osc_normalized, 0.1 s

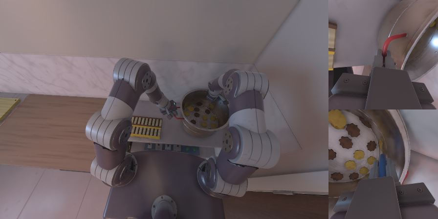R 538 -290 976, 28 -29 -91, 68 -61 40, 18. L 423 -30 947, 11 -49 -87, 18 -85 50, 9. Base. Camera 13 6 1613, 55 5 -84, 9 -100 0

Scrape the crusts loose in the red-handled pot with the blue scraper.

[-0.001, 0.002, -0.020, 0.000, 0.000, 0.000, 1.00, 0.000, 0.000, 0.000, 0.000, 0.000, 0.000, 1.00, 0.000, 0.000, 0.000]
